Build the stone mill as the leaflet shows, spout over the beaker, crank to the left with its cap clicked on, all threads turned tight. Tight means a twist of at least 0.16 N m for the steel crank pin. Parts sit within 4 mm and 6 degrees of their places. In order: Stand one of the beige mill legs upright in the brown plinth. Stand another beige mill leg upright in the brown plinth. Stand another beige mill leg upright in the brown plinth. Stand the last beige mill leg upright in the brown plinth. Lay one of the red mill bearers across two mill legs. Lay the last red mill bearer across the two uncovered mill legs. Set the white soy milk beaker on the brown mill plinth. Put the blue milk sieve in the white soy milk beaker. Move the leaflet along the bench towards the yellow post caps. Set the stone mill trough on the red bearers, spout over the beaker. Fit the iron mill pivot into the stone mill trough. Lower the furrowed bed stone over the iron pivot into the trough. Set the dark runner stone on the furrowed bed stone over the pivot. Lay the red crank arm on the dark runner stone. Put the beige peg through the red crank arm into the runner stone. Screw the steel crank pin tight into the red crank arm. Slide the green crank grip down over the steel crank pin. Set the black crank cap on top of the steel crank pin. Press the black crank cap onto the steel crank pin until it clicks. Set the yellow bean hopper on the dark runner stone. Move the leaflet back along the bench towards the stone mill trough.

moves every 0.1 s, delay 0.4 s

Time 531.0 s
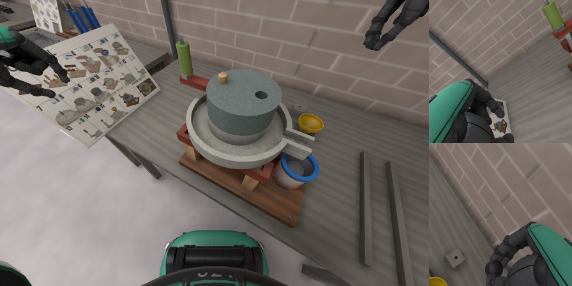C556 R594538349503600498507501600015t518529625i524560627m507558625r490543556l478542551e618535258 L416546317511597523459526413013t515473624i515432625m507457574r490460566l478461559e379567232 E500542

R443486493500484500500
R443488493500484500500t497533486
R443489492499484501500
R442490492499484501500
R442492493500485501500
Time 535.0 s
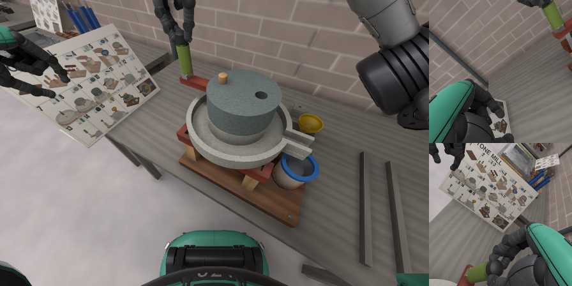C556 R482531335507600502416505554014t515530625i527559626m506558624r490543556l478542551e565527296 L416546317511597523459526413013t515473624i515432625m507457574r490460566l478461559e379567232 E500542

R501505500
R502507500t509531487i493478490
R502508500t506533486i500477491
R501508500t503533486
R501509500t501532486i502475490
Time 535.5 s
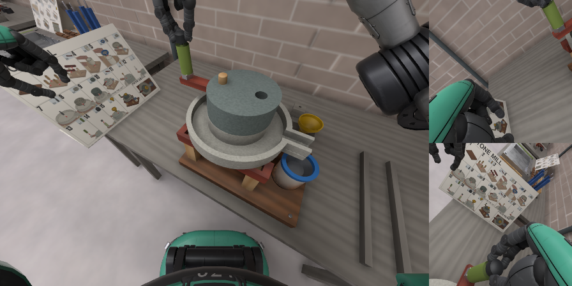C556 R482531335507600502416505554012t513531624i527558626m506558624r490543556l478542551e565527296 L416546317511597523459526413013t515473624i515432625m507457574r490460566l478461559e379567232 E500542

R500509499t502531487i497474489m500493497
R500509499
R500508499t511526490i489475488
R501509499t515524490i487476488m499491496
hold
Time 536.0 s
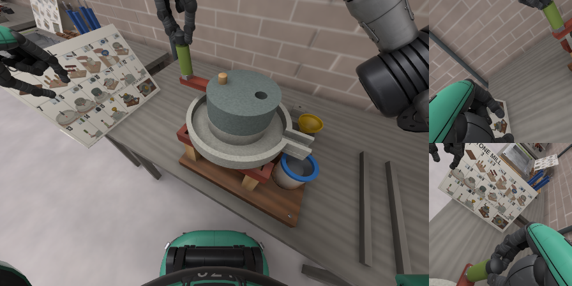C556 R482532336506600503416504554013t516531624i523562627m506556624r490543556l478542551e565528296 L416546317511597523459526413013t515473624i515432625m507457574r490460566l478461559e379567233 E500542

R501510500t517525490i491476489
Rt511525489i493482493m500489494
hold
R501510500499500498500
hold
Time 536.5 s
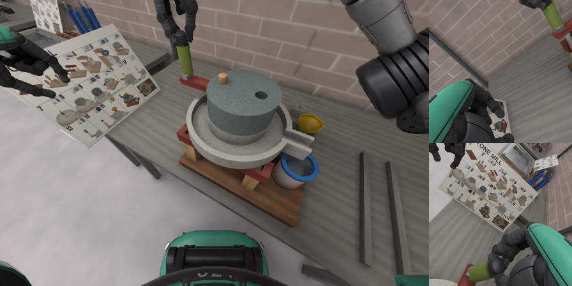C556 R482533336506600503416503554006t507537622i528559626m506556624r490543556l478542551e566529296 L416546317512597523459526413013t515473624i515432625m507457574r490460566l478461559e379567233 E500542

hold
R500504501500500500500t506514495i496489496m499494497
R501506501500500499500t501501500i500499500m500499500
Rt500499500i500501500m500501500
R500505500t500499500i500502500m501502500
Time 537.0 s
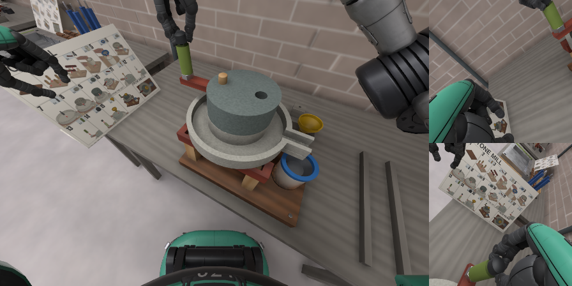C556 R482533336506600503416504554006t507538622i527560626m506556624r490543556l478542551e566529296 L416546317511597523459526413013t515473624i515432625m507457574r490460566l478461559e379567233 E500542

R500504500t500499500i499502500m500503500
R500501500t500498500i499503500
R499494500500500500500t504491501i500509499m500510501r500499502l500499501
R499487500t506485502i498513498m500517502r500498506l501498506
R500482500t507489502i497509499m500513501r500499504l500499504
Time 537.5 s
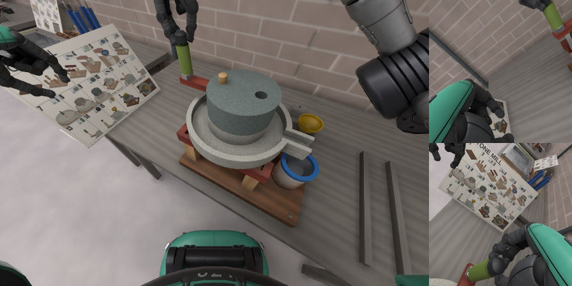C556 R482533336506600503416503554009t506535622i528562627m506557624r490543556l478542551e566529296 L416546317511597523459526413013t515473624i515432625m507457574r490460566l478461559e379567233 E500542

R500483499i497503499m500506500r500498504l500499503
R500489499t503499500i498498500r500499505l501498503
Rt502500500m500499500l501498503
Rr500501503
Rr500500502l500500502
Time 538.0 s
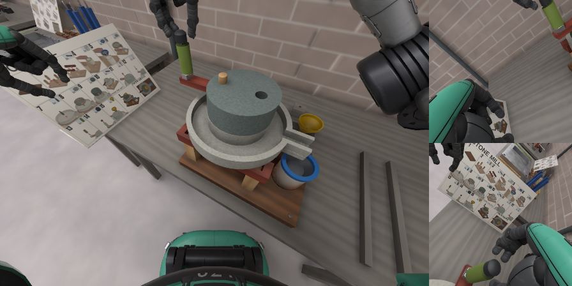C556 R482530336506600503416504554032t511525623i526573625m506570625r490541559l478540554e564526295 L416546317511597523459526413013t515473624i515432625m507457574r490460566l478461559e379567232 E500542

hold
R500499499499500502500t500504500i500496500m500496500l500501502
R501496498497500504500
R502496498497500504500i500496500m500496500
Rt500503500i500496500m500496500
R500501500t500503500i500496500m500496500
